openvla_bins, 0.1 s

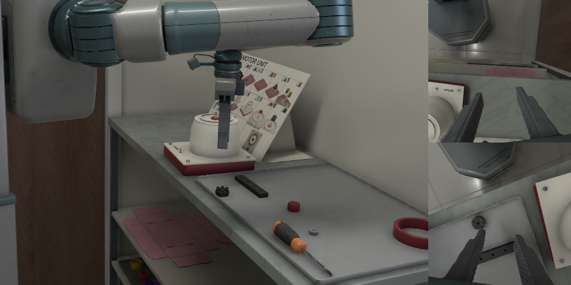R 23 -5 1514, -5 96 29, 8 -28 96, 48. L -256 -278 1797, -4 96 28, -60 -25 76, 56. Base. Camera 554, 5 -96 -28

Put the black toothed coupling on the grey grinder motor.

128 139 123 129 114 124 95 128 128 128 128 128 128 111 128 128 128
